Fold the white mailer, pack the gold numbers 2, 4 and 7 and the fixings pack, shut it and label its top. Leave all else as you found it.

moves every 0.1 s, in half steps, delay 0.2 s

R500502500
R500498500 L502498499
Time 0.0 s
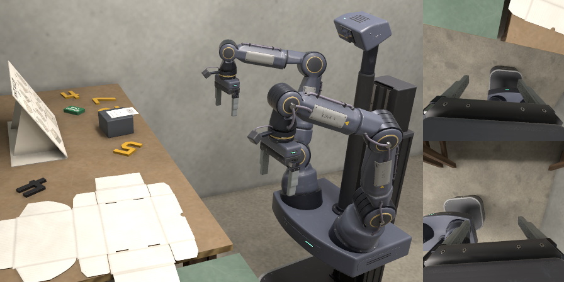C526 R518675687500600500453500588110e595628687 L546661527500600500453500588110e615632547

R502486499e500486500 L502488499e500486500
R503472501e502470499 L503472501e503468501
R503458501e502458499 L501458502e500456500
R501452502e498456501 L500450500e496458500
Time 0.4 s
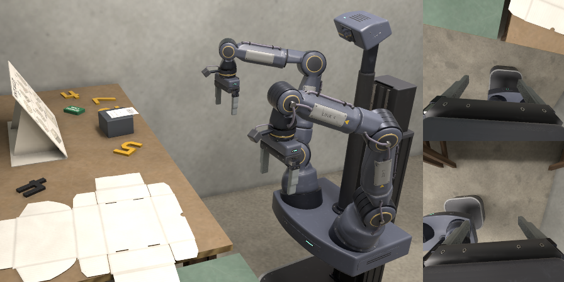C526 R518673687500600500453500588110e595627687 L546659526500600500453500588110e615631547

R500450500e498456501 L500450500e496458500
R500452500e498456501 L500452500e498456501
R502458499e500456500 L503458501e500456500
R500458500e500456500 L503458501e502456499
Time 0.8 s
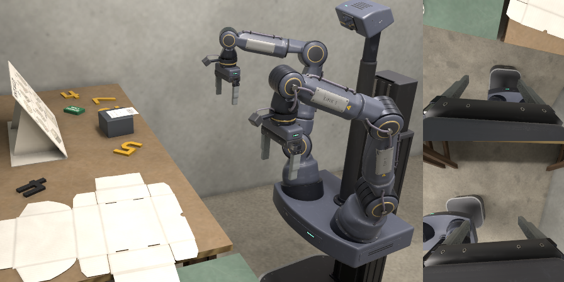C526 R518663687500600500453500588110e595618687 L545649527500600500453500588110e614622547

R500460500e500458500 L502462499e502458499
R501458502e500458500 L500460500e500458500
R503458501e502456499 L500458500e498456501
R503458501e502456499 L501456502e500456500
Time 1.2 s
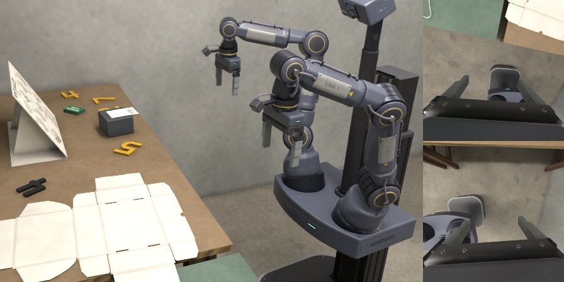C526 R518653687500600500453500588110e595609687 L546640526500600500453500588110e615613547

R500460500e500456500 L502460499e502456499
R500466500e500458500 L502466499e504456500
R500476500e502462499 L500476500e506460499
L501488502e504476500
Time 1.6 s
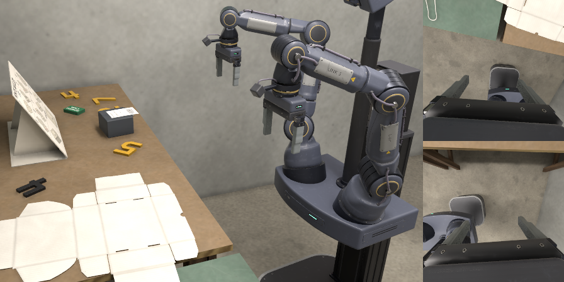C526 R518644687500600500453500588110e595600687 L546631526500600500453500588110e614604547

hold
hold
hold
hold
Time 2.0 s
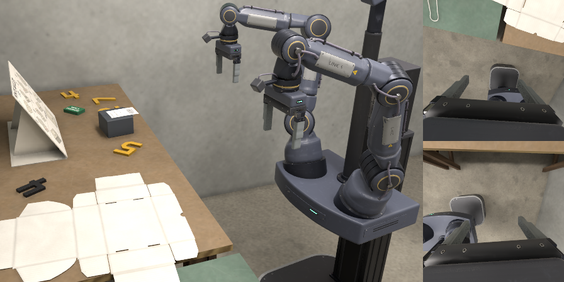C526 R518642687500600500453500588110e595595687 L546629527500600500453500588110e615598547

hold
B506496497
B518489492
R498502501 B532480486
B543473481
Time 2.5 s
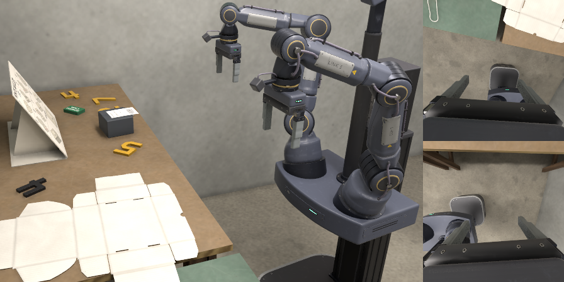C526 R517642688500600500453500588110e595595687 L544628527500600500453500588110e614598547

B548469478
B548469478
B543472480
B534478484
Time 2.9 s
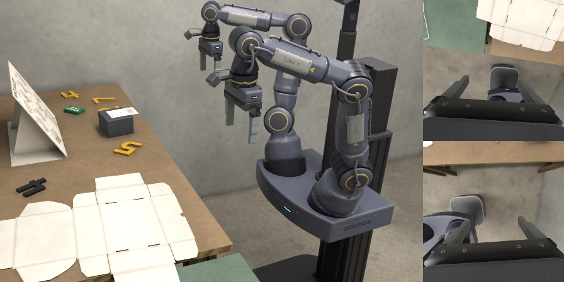C526 R499642696500600500458500591110e579595690 L516629533500600500458500591110e591598549

B523486489
B510494495
hold
hold
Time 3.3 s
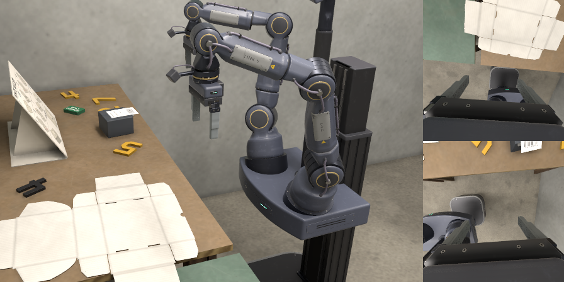C526 R487642702500600500462500592110e564595693 L498629539501600500462500592110e570598552

hold
hold
hold
R496504493 L497506499
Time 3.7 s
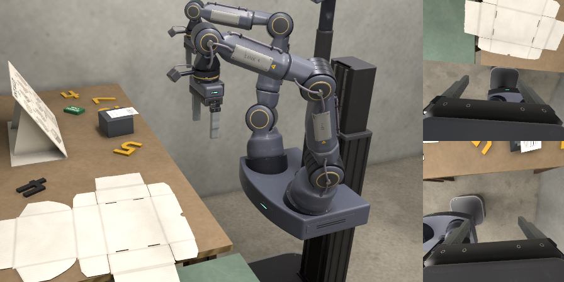C526 R487642702500600500462500592110e564595693 L498628539500600500462500592110e569598552

R475520457497500504500 L480524488500502504500
R449536416497502506500 L458546477499502507500
R437544393496502509500 L446558470498502510500
R434546390496502509500 L444558471497502511500
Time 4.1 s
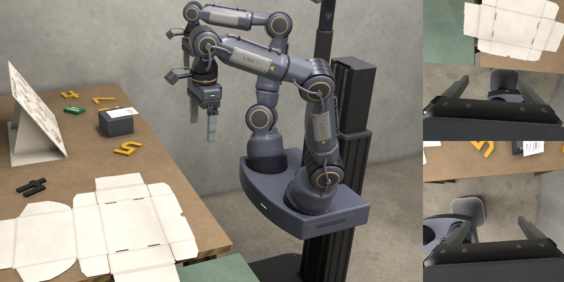C526 R483645696499600499462500593110e563595694 L495631538498600500463499593110e569599552

R436546391494502510500 L446556470497502511500
R435546389494502510500 L446556470498502510500
R436544391494502510500 L446556470498502510500
R435544392496502509500 L447556471497504511500
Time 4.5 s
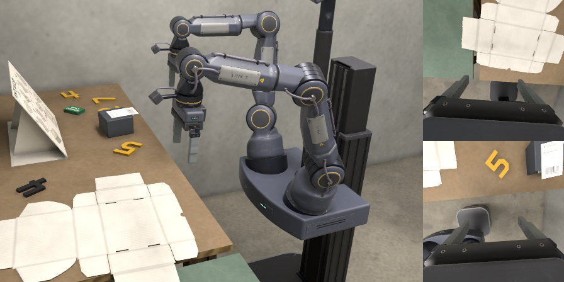C526 R471653676493600497463501593110e551595698 L485642532492600498464499593110e563601550

R434546390494502510500 L444556471497504511500
R434544390494502510500 L447554471498502510500
R435544392494502510500 L447556471498502510500
R435544392495502512500 L448556470498502510500
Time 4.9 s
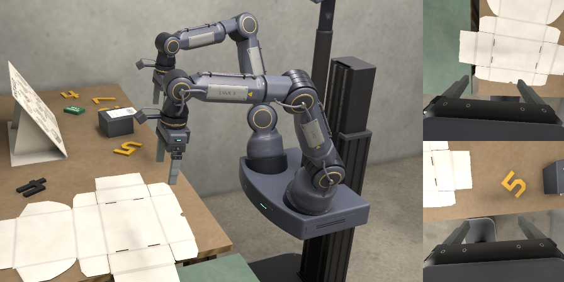C526 R456663651487599493465502594110e531598699 L471655525485599497466498594110e557605547

R434546390495502512500 L446556470497502511500
R433546388494502510500 L446556470497502511500
R434544390496502509500e409546435 L447556471498504510500
R432544391496502509500e419550427 L447556471498504510500
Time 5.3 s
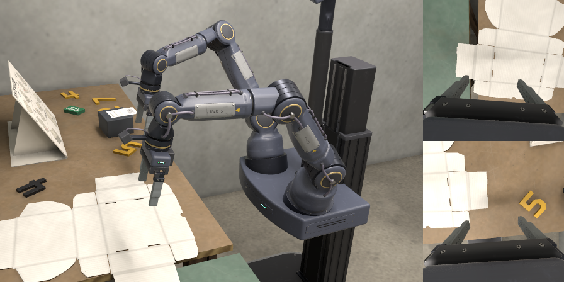C526 R445671631481598491466502594110e510605692 L462665519479598496467497594110e549611544

R433544393495504512500e431552419 L447556471497502511500
R433546393495504512500 L447556471497502511500
R435544392495502512500 L448554469498502510500
R433544393494502510500 L446554470498502510500
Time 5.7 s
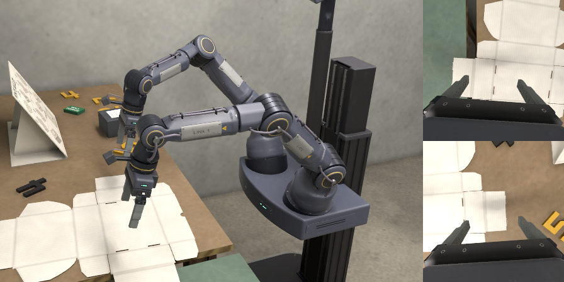C526 R429681605474596487468504595110e493615677 L448678512471596495470496595110e540619541

R433544393494502510500 L447556471497502511500
R437542402497502511500 L450552474497502511500
R460526437 L471532484499502507500
L491512496
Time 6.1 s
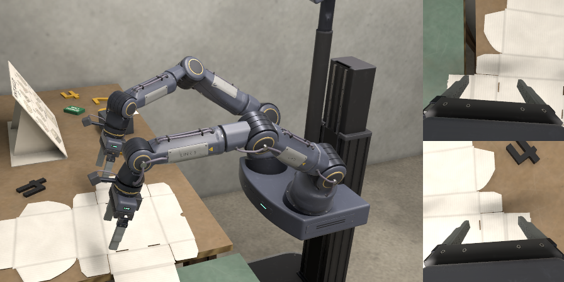C526 R416690582468594484469505595110e483628656 L437690506465593494472496596110e532630538

R496498502 L501498502
hold
hold
hold
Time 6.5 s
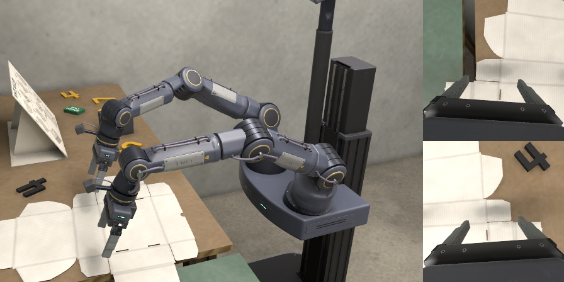C526 R412693577466593484469505595110e482635647 L434693504463593494473495596110e529635537

hold
R502500504 L504500503
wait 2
L501500502
hold
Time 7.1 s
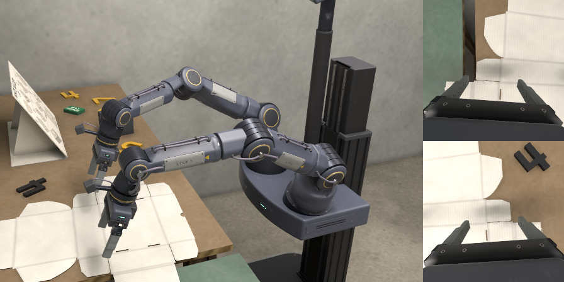C526 R412693577466593484469505595110e482635647 L435693504463593494473495596110e529635537

hold
R500530500 L500532500
R497560499 L497560499
R495570498 L497570499
R497554499 L499552498
R500538500 L500536500
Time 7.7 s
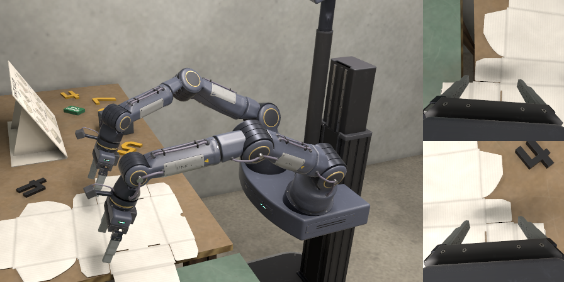C526 R412698577466593484469505595110e481637647 L434699504463593494473495596110e528637536

R504526503e490512507 L504526503
R517514507498498501500e493496517 L520514508500498500500
R532504513 L539504514498496501500
R542502516500496500500 L548498518
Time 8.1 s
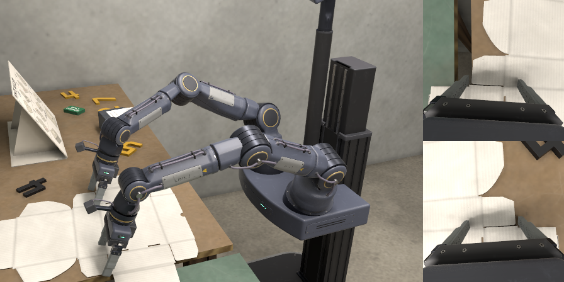C526 R411707577466593484469505595110e479640647 L434708504463593494473495596110e528639535

R542502516 L549498520500496500500
R541502514499498498500 L550500519
R542502516499498498500 L550502519500496500500
R542502516500496500500 L549502520
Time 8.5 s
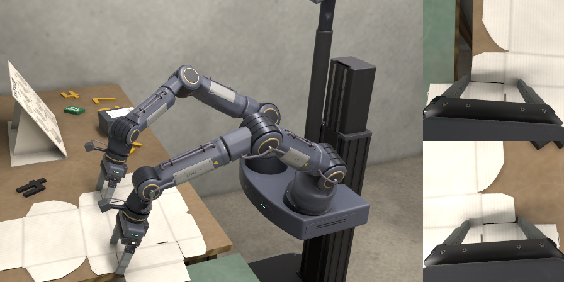C526 R418708579466592483466505594110e480634652 L442708507463592493470495595110e535629535

R540502515 L546500519502498499500
R540502515500498500500 L548500518502496499500
R540502515499498498500 L550500517
R540502515499498498500 L548500518500496500500
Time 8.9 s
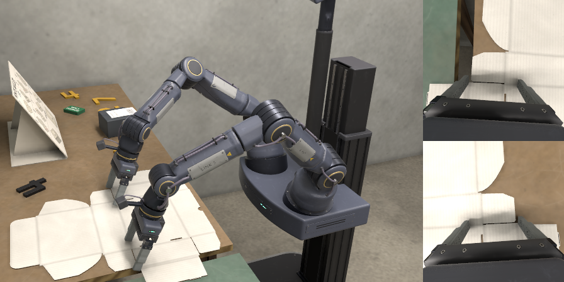C526 R426708582466592482464505593110e483628657 L452708511463592492468495595110e542621536

R540502515499496498500 L548500518
R541502514 L549502520500496500500
R539498514501498497500 L545498517500496500500
R524480503 L529478508502496499500
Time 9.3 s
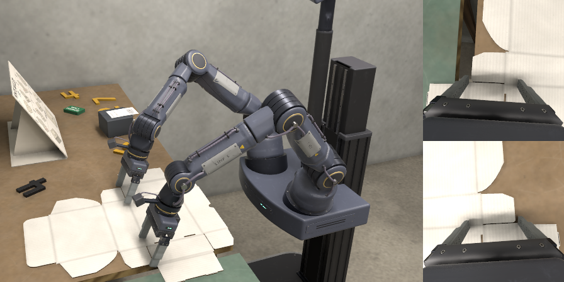C526 R433708585466592482462505592110e486623661 L461708514463592491466495594110e549614538

R511462490501500497500e503496505 L516456496505492497500
R514462479503500492500e499502494 L521452498516480496500
R528476476505500488500e499504480 L538462507526468493500
R544490472508500485500e500506470 L556472516534456491500
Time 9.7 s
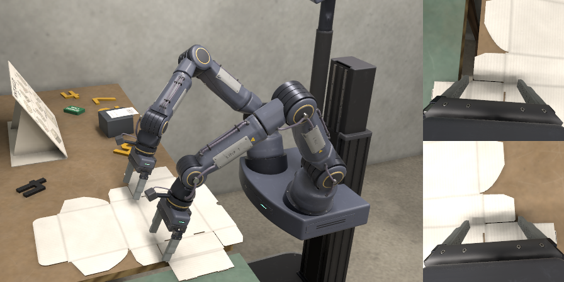C526 R439705587467593482461504592110e488620663 L468705517463593491463494593110e555610540

R552500470510500484500e498510465 L567476521540450490500
R554504470510500481500 L574478525545446490500
R555504471510502481500 L572478526545446490500
R557504470510502481500 L570478526544444488500
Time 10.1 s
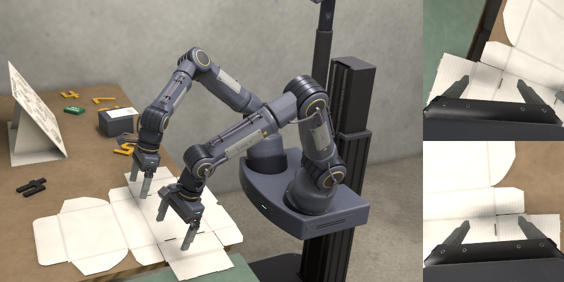C526 R446701581476596486461504592110e488621658 L477697518469595501440480578110e563606540

R557504470511500483500 L570478526542446489500
R553504472510500484500 L567480528541448492500
R548504475508500485500 L562484533541450492500
R538508482507500487500 L554494546536454495500
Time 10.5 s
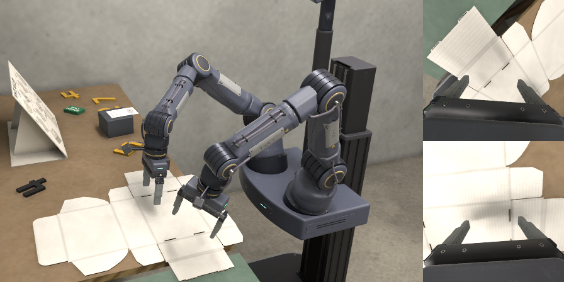C526 R459701574491599495462501593110e488624649 L493692524471593522413465534110e573602541

R524512490504500491500 L543506561530462500500
R513514495 L535516576524466503500
R504514498 L528524584521468505500
R501516502 L523528587519470506500
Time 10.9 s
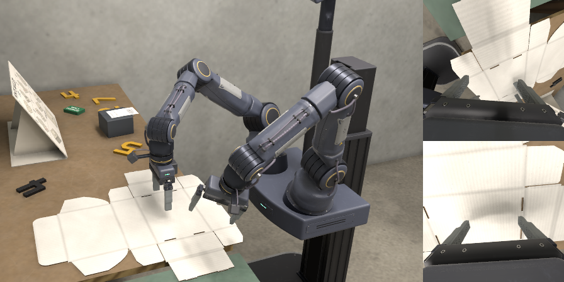C526 R466703570500600500462500593110e489627643 L504690534464587535407464494110e584599545

R501516502 L523526583517472507500
R501510502 L516516552510484506500
L507506519504494503500
L501502502
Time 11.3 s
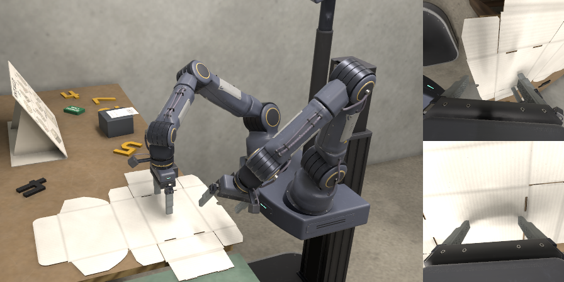C526 R467706570500600500462500593110e488628642 L509695551452580537413463468110e593597549

hold
hold
hold
hold
L498502501
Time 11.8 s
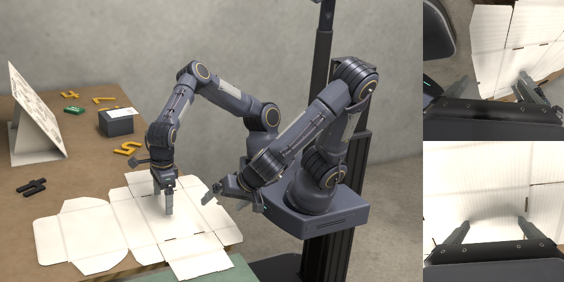C526 R467706570500600500462500593110e488628643 L510696553450579537414463465110e594597549

hold
hold
hold
R499508503 L496522505496500509500
R496516505 L489544506493500517500
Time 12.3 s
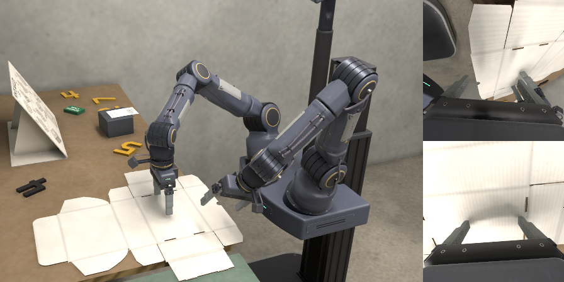C526 R467706570500600500462500593110e488628643 L510696553451579537414463465110e593597549

R497520506 L485556501492500520500
R497516504 L482548496491500518500
R499512503 L480534492493500513500
R499514503 L477512490497500508500
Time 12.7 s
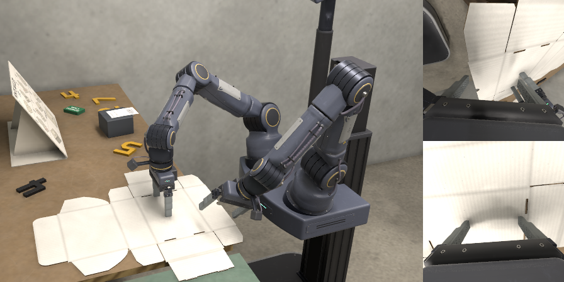C526 R466708570500600500462500593110e487629643 L508702554445576535417455466110e588598545

L479488491
L487470496
L487458498498500501500
L485454497
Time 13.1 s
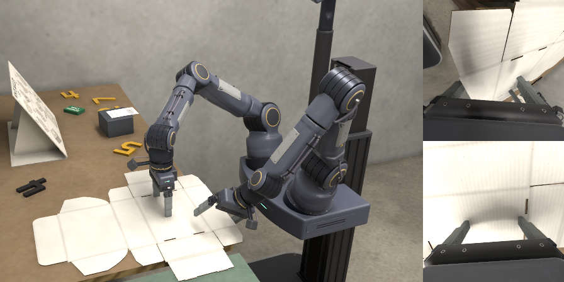C526 R466708570500600500463500593110e487629643 L503707552439572533421448468110e584601541

L482456496
L479456495
L476458492
L472460490
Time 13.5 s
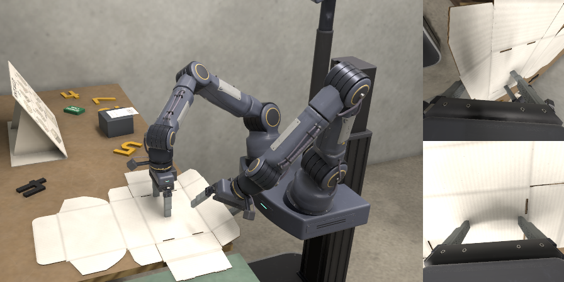C526 R466708570500600500463500593110e487629643 L501698551439572532421447469110e588598545

L468468487503498496500
L466476486504498491500
L464486487506500486500
L461492486506500486500
